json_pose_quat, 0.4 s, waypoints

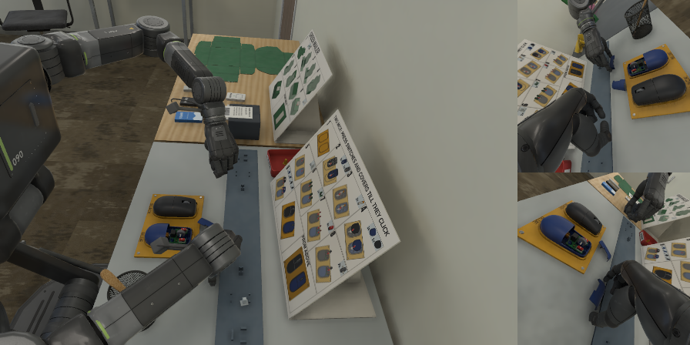R 484 -123 816, 0 -2 -100, 7 100 -2, 44, tips 15 6 124, 15 87 125, 6 43 75, -10 40 66, -21 39 60. L 466 129 878, -1 0 -100, -38 93 0, 0, tips 18 -37 106, 18 -57 108, 6 -43 74, -10 -40 66, -22 -39 59. Base. Camera 525 -576 1493, 6 76 -65, 100 -2 7
{"right": {"position": [0.484, -0.123, 0.816], "rotation": [0.001, 0.037, 0.999, -0.008], "gripper": 0.044, "thumb": [0.015, 0.006, 0.124], "index": [0.015, 0.087, 0.125], "middle": [0.006, 0.043, 0.075], "ring": [-0.010, 0.040, 0.066], "little": [-0.021, 0.039, 0.060]}, "left": {"position": [0.466, 0.129, 0.878], "rotation": [0.003, 0.192, -0.981, 0.001], "gripper": 0.000, "thumb": [0.018, -0.037, 0.106], "index": [0.018, -0.057, 0.108], "middle": [0.006, -0.043, 0.074], "ring": [-0.010, -0.040, 0.066], "little": [-0.022, -0.039, 0.059]}, "base": [0.000, 0.000, 0.000]}

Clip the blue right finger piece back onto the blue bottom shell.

{"right": {"rotation": [0.002, 0.041, 0.999, -0.008], "gripper": 0.032, "thumb": [0.015, 0.014, 0.124], "index": [0.015, 0.078, 0.125], "middle": [0.006, 0.043, 0.074], "ring": [-0.011, 0.040, 0.066]}, "left": {"gripper": 0.001, "ring": [-0.010, -0.041, 0.066], "little": [-0.021, -0.039, 0.059]}}
